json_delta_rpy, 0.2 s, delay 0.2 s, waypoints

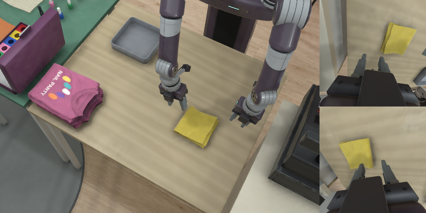R 482 28 107, -1 23 -97, 0 -97 -23, 50. L 443 265 136, 0 -18 -98, 1 -98 18, 38. Base. Camera 1090 299 1300, -42 -24 -88, -50 87 0

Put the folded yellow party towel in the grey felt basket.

{"right": {"position": {"x": 4.7, "y": 14.5, "z": -4.0}, "rotation": {"roll": 1.1, "pitch": -0.2, "yaw": 0.0}}, "left": {"position": {"x": -1.1, "y": 9.0, "z": 3.8}, "rotation": {"roll": 0.3, "pitch": 0.2, "yaw": 0.0}}, "base": {"forward": -0.5, "left": 0.9, "turn_left": 0.0}}
